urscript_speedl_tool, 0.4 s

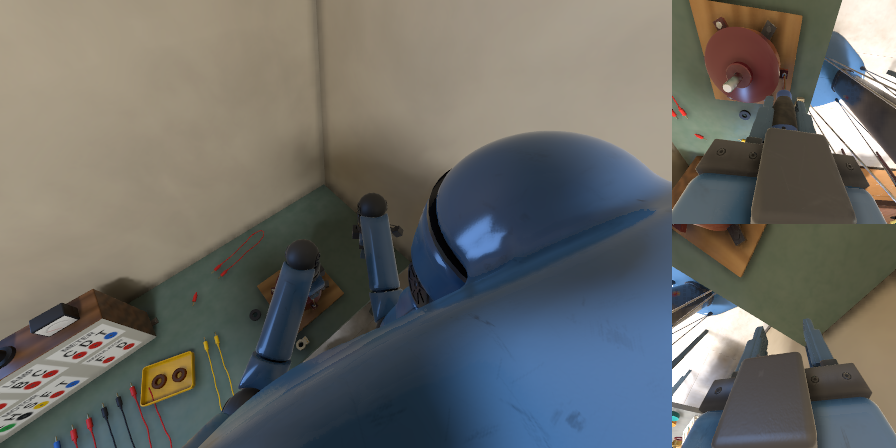R 96 751 417, 0 100 0, 4 0 100, 52. L -76 739 265, 0 100 0, 60 0 -80, 30. Base. Camera 951, 0 83 56, 100 0 0

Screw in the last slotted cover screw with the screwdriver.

speedl(in_tool([0.000, 0.000, 0.000, 0.00, 0.00, 0.00]), a=5) # right
rq_move(113) # right
speedl(in_tool([-0.002, -0.002, -0.014, 0.00, 0.00, -1.30]), a=5) # left
rq_move(200) # left
set_base([0.000, 0.000, 0.000])
